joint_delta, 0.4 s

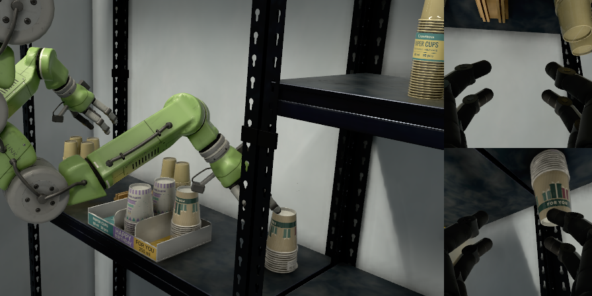R joints 19 -23 43 98 135 95 83, 500 -414 843, 49 -46 -74, 68 73 0, 63, tips 18 -39 146, 18 40 146, -18 39 146, -18 -40 147. L joints 2 -24 49 103 152 97 58, 559 202 905, 72 -1 -70, 2 100 0, 59, tips 18 38 147, 18 -37 147, -18 -38 147, -18 38 147. Torso joints 631. Base. Camera -327 -954 1215, 76 60 -25, 63 -77 5

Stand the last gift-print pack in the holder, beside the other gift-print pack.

R482521496480487503515500t500500500i500500500m500500500r500500500 L500501500499500500500501t500500500i500500500m500500500r500500500 B500500500
